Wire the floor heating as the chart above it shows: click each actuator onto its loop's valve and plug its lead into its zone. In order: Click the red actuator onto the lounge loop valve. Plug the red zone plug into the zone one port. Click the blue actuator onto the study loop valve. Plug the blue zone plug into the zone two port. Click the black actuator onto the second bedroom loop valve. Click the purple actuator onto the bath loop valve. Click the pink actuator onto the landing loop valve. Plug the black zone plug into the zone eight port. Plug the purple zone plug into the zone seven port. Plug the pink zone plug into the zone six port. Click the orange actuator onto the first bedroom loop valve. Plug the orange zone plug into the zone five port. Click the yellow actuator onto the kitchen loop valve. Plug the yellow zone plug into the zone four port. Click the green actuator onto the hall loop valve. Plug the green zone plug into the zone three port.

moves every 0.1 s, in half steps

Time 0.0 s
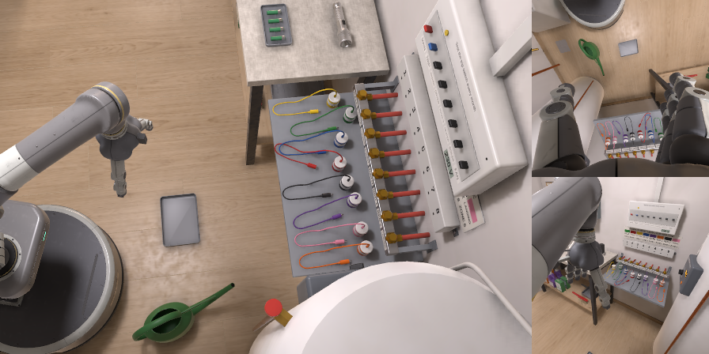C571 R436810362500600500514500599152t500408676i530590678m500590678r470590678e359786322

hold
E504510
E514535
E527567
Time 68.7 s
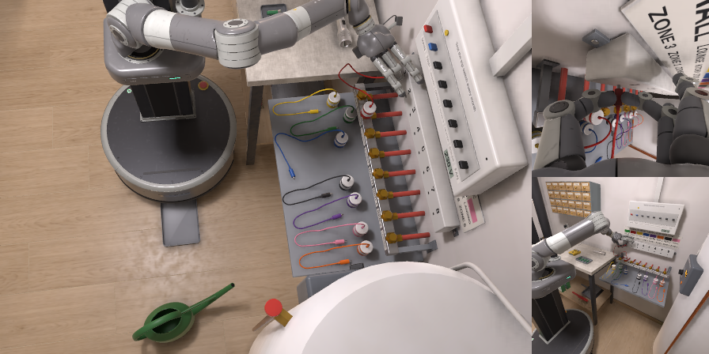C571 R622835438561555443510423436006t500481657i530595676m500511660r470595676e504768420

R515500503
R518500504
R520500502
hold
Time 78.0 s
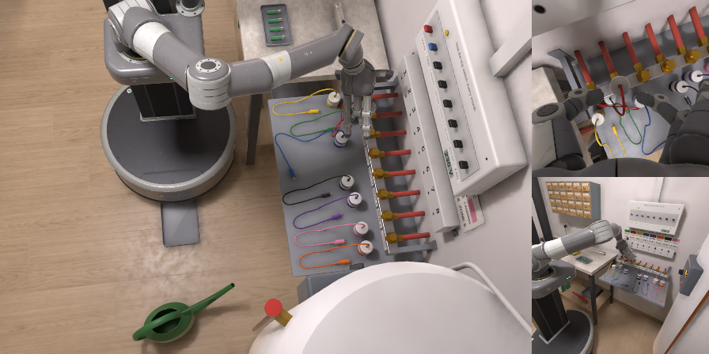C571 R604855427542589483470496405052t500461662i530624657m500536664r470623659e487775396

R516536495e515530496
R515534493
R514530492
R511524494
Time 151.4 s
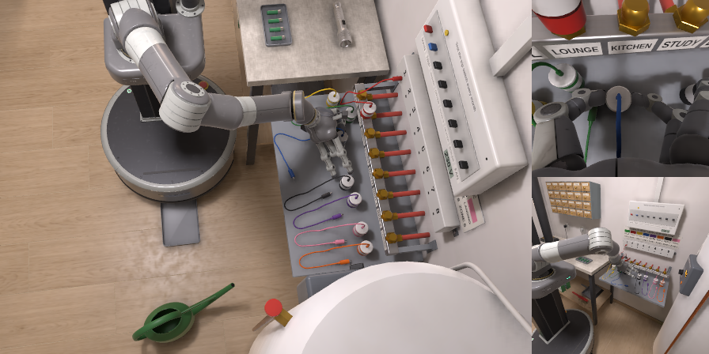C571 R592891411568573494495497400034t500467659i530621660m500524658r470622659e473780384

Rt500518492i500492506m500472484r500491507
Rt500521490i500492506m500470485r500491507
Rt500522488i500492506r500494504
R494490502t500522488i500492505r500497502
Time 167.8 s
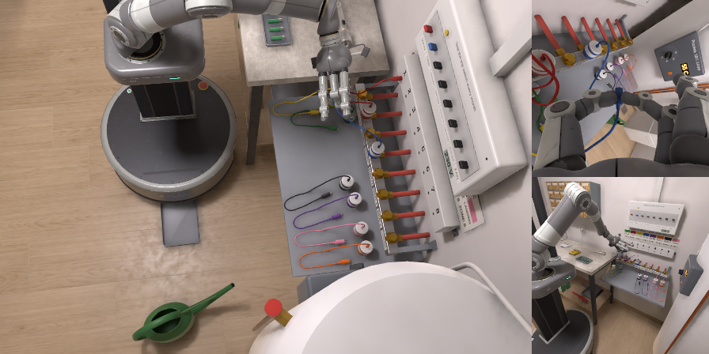C571 R580833413527555421460432439006t500482658i530595677m500511661r470603673e486740434

R553466538471448508500
R556472535469448506500e494500489
R556478529471448505500e497506480
R559496520473452501500
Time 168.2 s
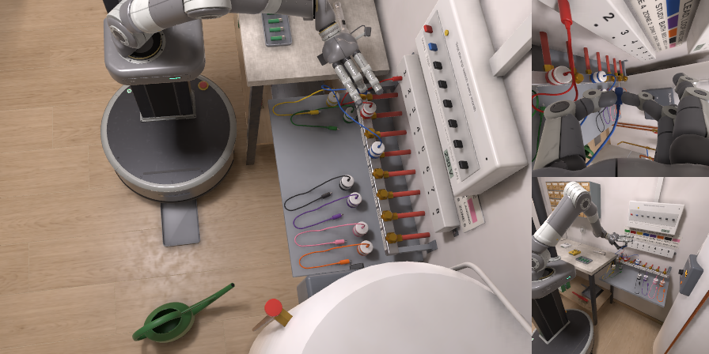C571 R595825422557539428492415448006t500482658i530595677m500511661r470603673e486740433

R557512511476456499500
R552530502483464498500
R545540493489474496500
R536540487495486497500
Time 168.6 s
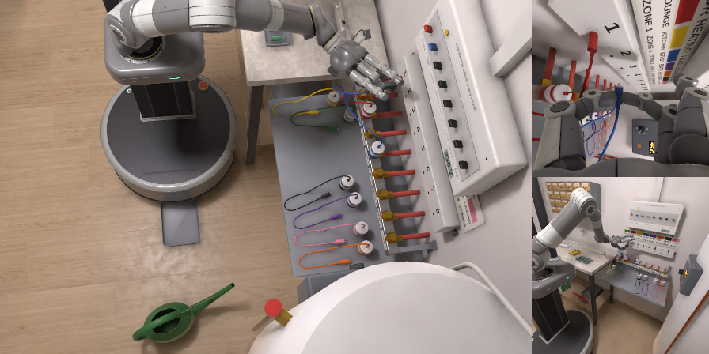C571 R607830424575528441504408461006t500482658i530595677m500511661r470603673e490747427

R526534487499494498500t500521487m500468476
R511520491t500519488i500499500m500470478
R502506496t500518489m500472480
Rt500515491i500496501m500476484r500502499
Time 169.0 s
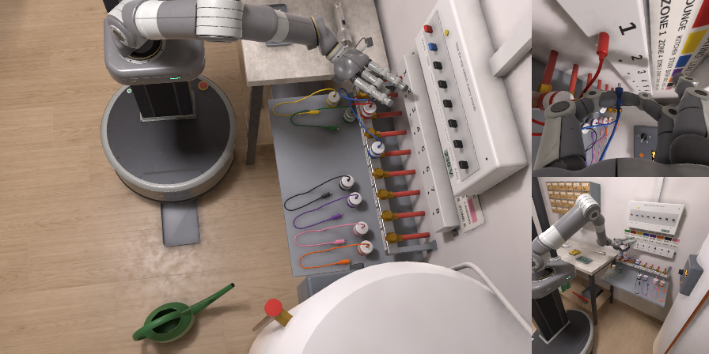C571 R611835422577527442505408462006t500482658i530594677m500511661r470603673e493751425

R499500498500498500500t500511494i500495502m500481489
Ri500498501m500482489r500503498
Ri500501500r500503498
hold
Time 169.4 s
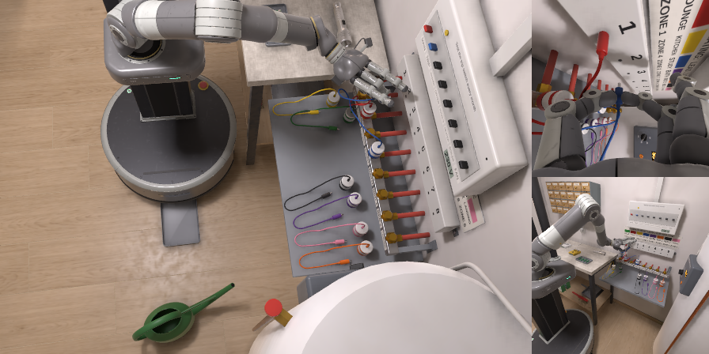C571 R611835422577527443505408462006t500482658i530592678m500511661r470604673e493751424

Rt500511494i500503499
R506500501
R520500502e512514496
R532500505e519522498
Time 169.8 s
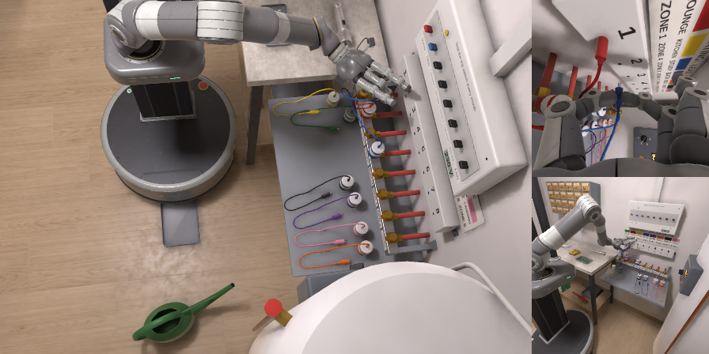C571 R614835422577528443505408462006t500482658i530594677m500511661r470604673e494752424

R538502506
R537498504
R531498504t500513493i500501499m500479487r500504497
R522498503t500515491m500476484
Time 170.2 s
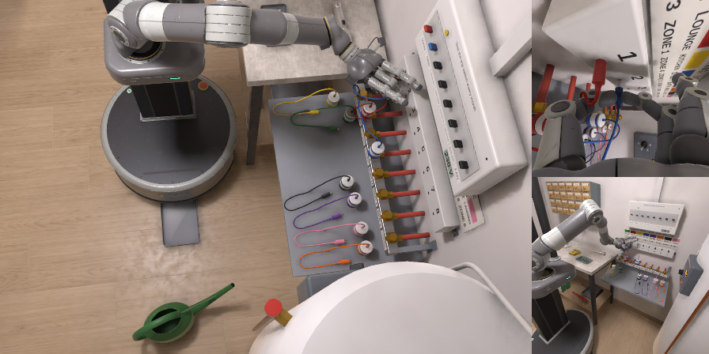C571 R621835423577528443505408462006t500482659i530594677m500511662r470604673e498756425

R517500502t500517490m500474482
R510500503t500519488m500471478
Rt500520487m500468476
Rt500521486m500467474
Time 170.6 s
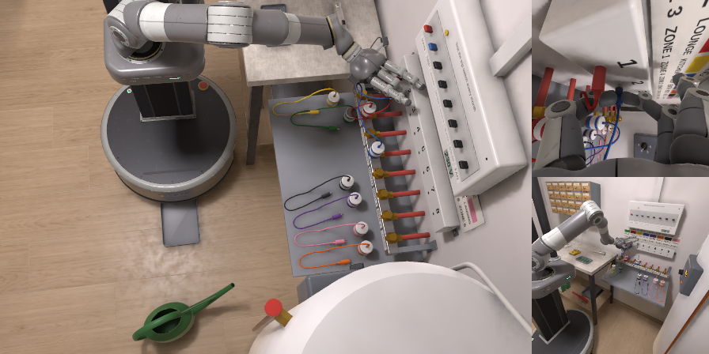C571 R623835423577528443505408462006t500483659i530595676m500511662r470602674e499757425

R503500500
hold
R506498501
R511500501
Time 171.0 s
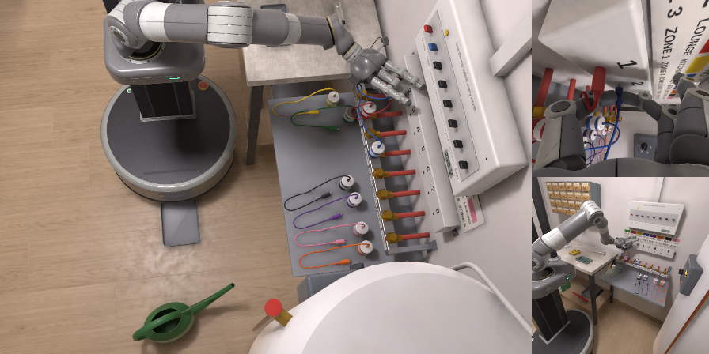C571 R623835423577528443505408462006t500483659i530595676m500511662r470602674e499757425

R514500502
R517500502
R516500500
hold
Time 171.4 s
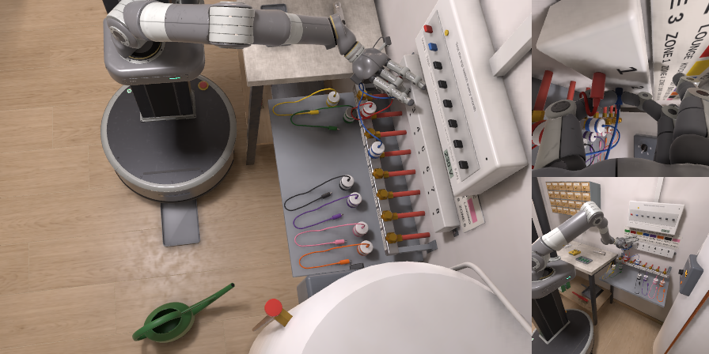C571 R625835424577528443505408462006t500483659i530595676m500511661r470602674e500758426

R510500500
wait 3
R507500499
R502500499
R496500498
R493500498
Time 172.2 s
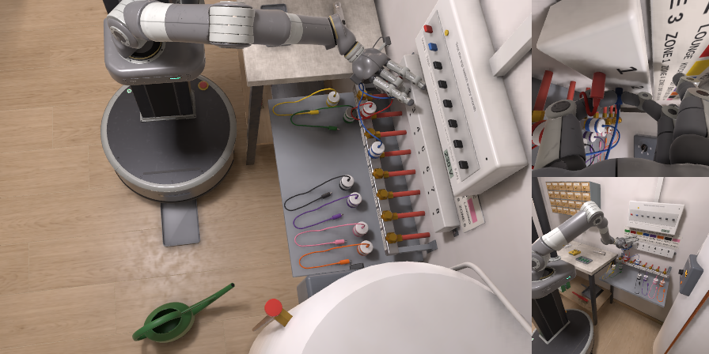C571 R625835424578528443505408462006t500483659i530595676m500511662r470602674e500758426

hold
hold
R499500498m500467474
R502500499t500515490i500508496m500476482r500509494
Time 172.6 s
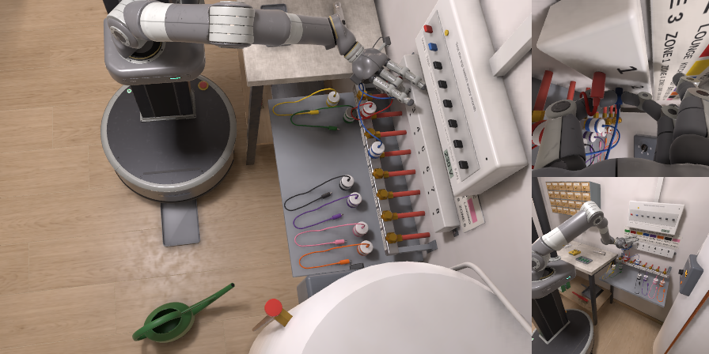C571 R625835424578528443505408462005t500483659i530595676m500511662r470602674e500758426

R503500500t500502496i500520489m500496493r500518487
Rt500493500i500522487m500510498r500515489
Rt500491501i500519487m500513499r500519485
R496498501t500490502i500513490m500514501
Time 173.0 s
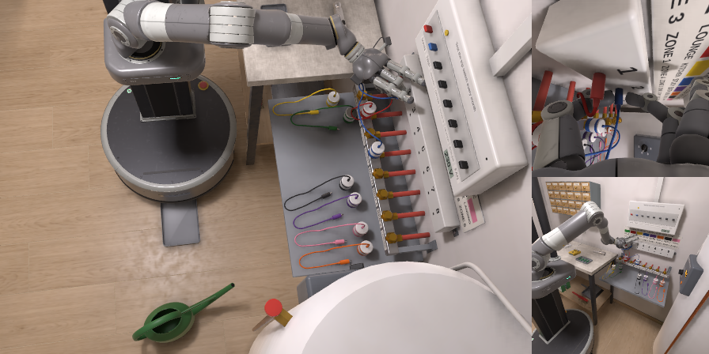C571 R625835424577528443505408462020t500477658i530619662m500521660r470618663e500758426

R483494511t500492500m500506501
R466490522m500501500r500503497
R451484531500502500500i500501499e481472508
R437480537500504500500t500498499r500501499
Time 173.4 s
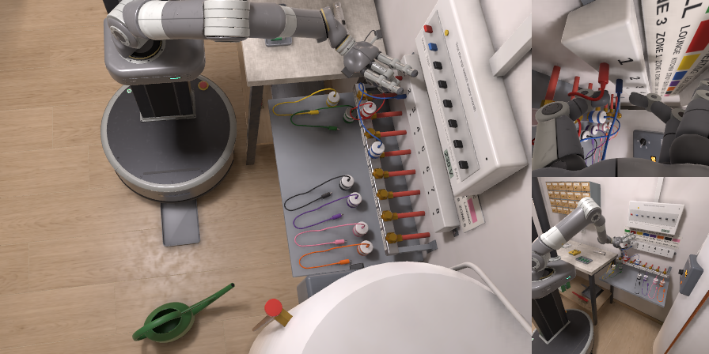C571 R616832429577527443505408462030t500471658i530624657m500524660r470622660e497754427

R430480540t500500499
R427480540498504501500
R439482533500504503500t500502500i500502498
R456488525501504502500t500503501
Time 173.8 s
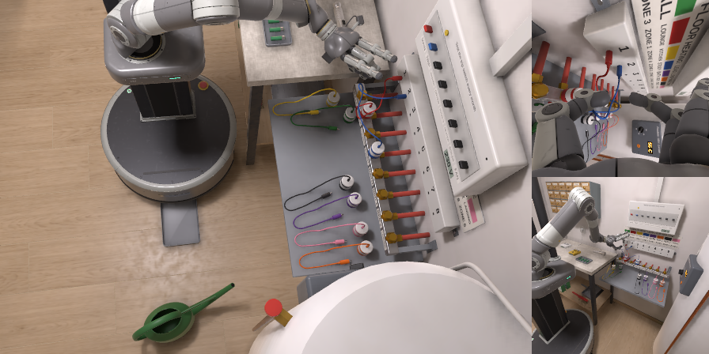C571 R602828437576528441504408462029t500472657i530623659m500524660r470624658e491745432

R476494511
R492498503
hold
R500500500
hold
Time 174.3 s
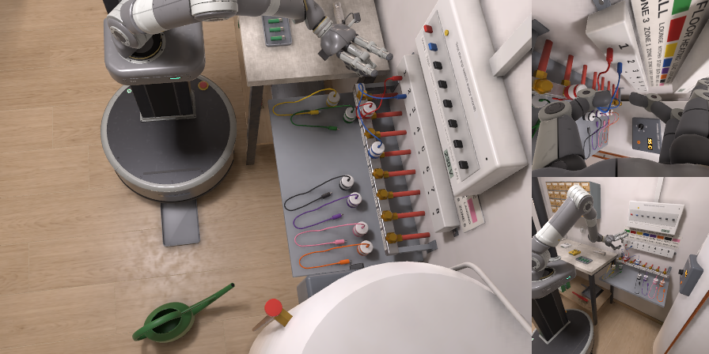C571 R600828438575528441504408462027t500474658i530623659m500524660r470624658e489743434

hold
R485486497503502500500t500495500m500505500
R468474492508504501500t500488502m500513504e460470498
R449470477516506500500t500488503e438458496
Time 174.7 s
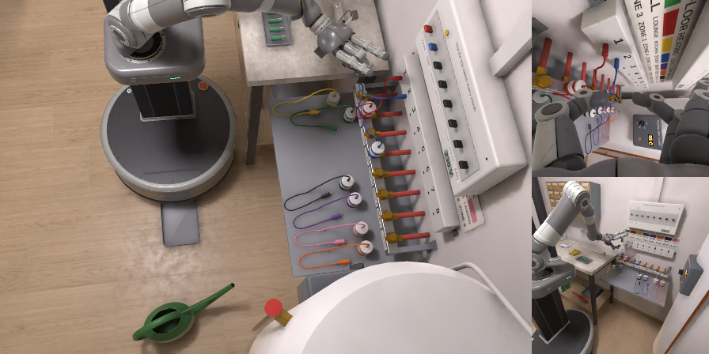C571 R597825437574530440504409459036t500470658i530623659m500529661r470624658e485739434

R439476459524510501500e420450499
R445498447530512499500t500495502e427460494
R456522441533514500500t500498501e446480484
R468542434533516500500e466496470
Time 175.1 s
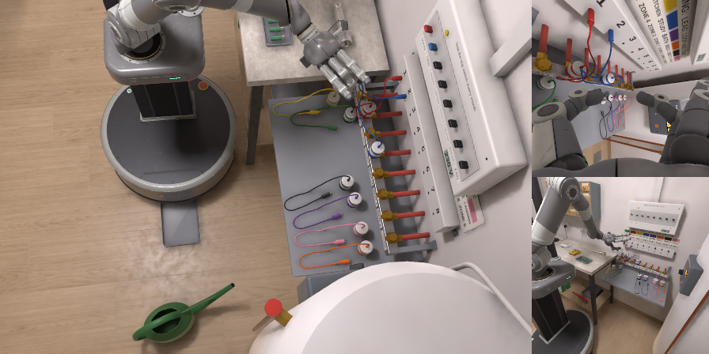C571 R584826424569544442498422438052t500461661i530623659m500537664r470624658e470731432

R477552429532514498500e479508458
R483560430532514495500
R485566430532514492500
R490568432532514492500
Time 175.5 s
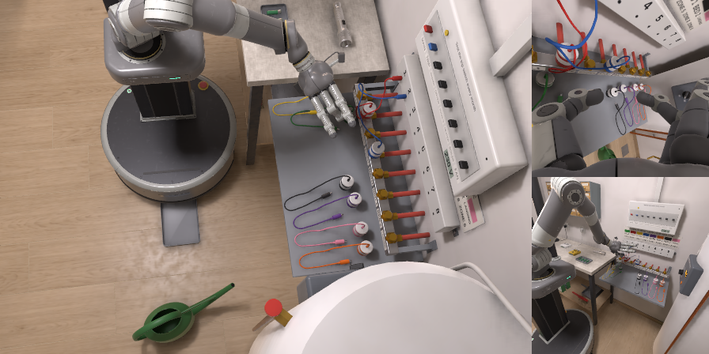C571 R580839411565554446488437423052t500461661i530623659m500537664r470624658e467735421

R492568435529514492500e496542430
R496568437529514492500e496550427
R497568438530514489500e494552428
R500564442529514488500e491556431
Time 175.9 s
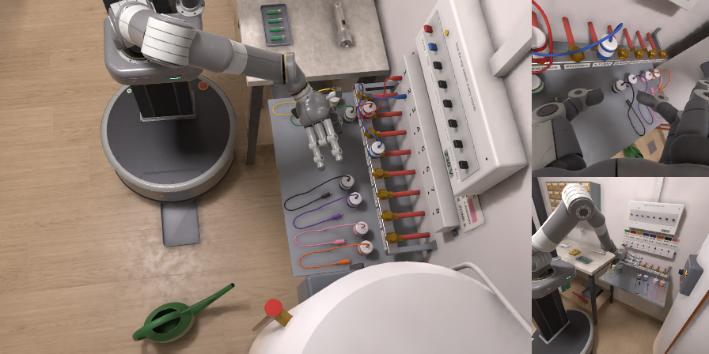C571 R579856395563562453474461412052t500461661i530623659m500537664r470624658e466745406

R501564446527514489500e488562430
R502564448526514487500
R505562448524514486500
R506560449524514486500
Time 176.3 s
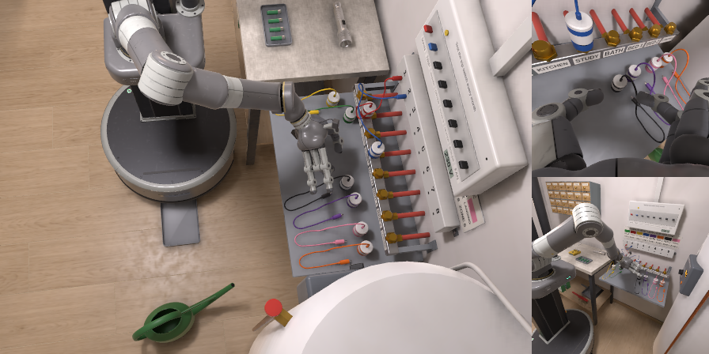C571 R580870383564565459461482410052t500461661i530623659m500537664r470624658e464760391

R507558454523512487500
R504548463517510489500
R503534475513508490500
R503516488
